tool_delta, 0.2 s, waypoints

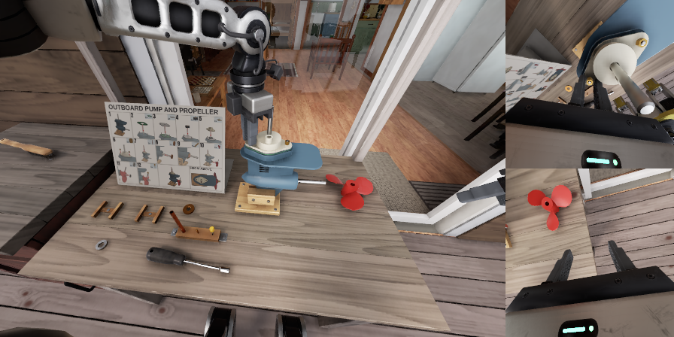R 465 278 196, 3 94 34, 100 0 -9, 66. L -8 244 356, 0 100 0, 51 0 -86, 16. Base. Head 5 45. Camera 510, 0 71 71, 100 0 0

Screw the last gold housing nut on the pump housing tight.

R500500500 L500500499500500514484 B500500500
